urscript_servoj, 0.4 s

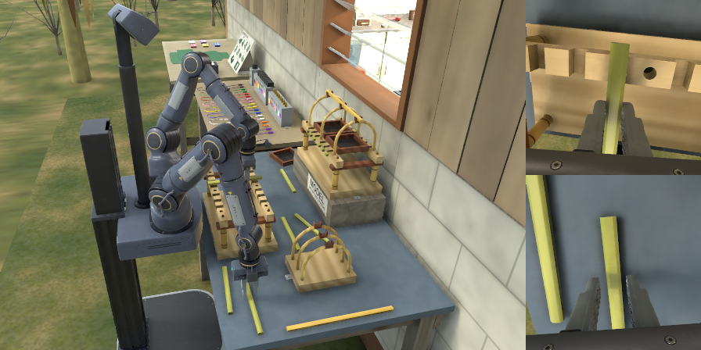R joints 30 32 -20 121 -14 15 -123, 283 -429 39, 0 0 -100, 100 0 0, 26. L joints -37 35 -3 109 -24 54 51, 371 34 199, -1 10 -99, 1 -99 -10, 15. Torso joints 573. Base. Camera 53 -1481 1093, 22 84 -50, 97 -24 1
servoj([0.5306, 0.5509, -0.3423, 2.1068, -0.2424, 0.2588, -2.1459]) # right
rq_move(195) # right
servoj([-0.6429, 0.6055, -0.0599, 1.9029, -0.4115, 0.9477, 0.8932]) # left
rq_move(220) # left
set_torso([0.573])
set_base([0.000, 0.000, 0.0000])

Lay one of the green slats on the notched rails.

servoj([-0.6362, 0.6074, -0.0580, 1.9151, -0.4155, 0.9269, 0.8832]) # left
rq_move(255) # left
set_base([0.000, 0.000, -0.0003])
